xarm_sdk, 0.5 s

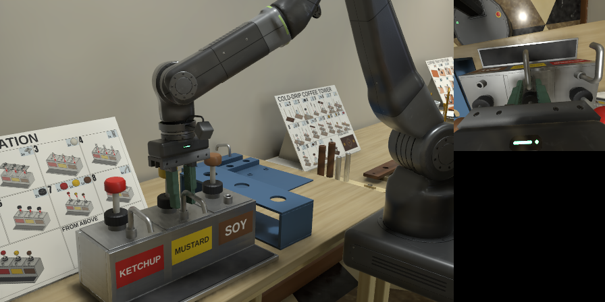R 352 422 157, -9 1 -100, 7 100 0, 26. Base. Camera -300 996 503, 66 -70 -28, -73 -69 1
arm.set_servo_cartesian([351.8, 422.3, 157.1, 180.0, -5.0, 175.9])
arm.set_gripper_position(200)
base.move(0.0, 0.0, 0.0)

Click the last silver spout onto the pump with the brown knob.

arm.set_servo_cartesian([359.4, 412.6, 241.4, 180.0, -5.0, 172.4])
base.move(-0.1, -0.1, 0.0)
